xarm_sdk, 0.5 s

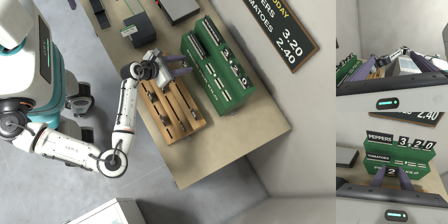R 607 -20 207, 76 29 -58, 35 -94 0, 44. L 336 80 516, 31 -93 -20, -87 -36 35, 128. Base. Camera 460 -500 1312, 5 26 -96, 99 -13 2
right.set_servo_cartesian([607.0, -19.8, 207.0, 179.9, -54.4, 20.7])
right.set_gripper_position(292)
left.set_servo_cartesian([335.8, 79.6, 516.1, 119.4, -66.5, -9.2])
left.set_gripper_position(850)
base.move(0.0, 0.0, 0.0)

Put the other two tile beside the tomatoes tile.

right.set_servo_cartesian([699.6, -23.8, 204.2, 179.9, -54.7, 20.7])
right.set_gripper_position(219)
left.set_servo_cartesian([335.9, 79.7, 516.1, 119.3, -66.5, -9.2])
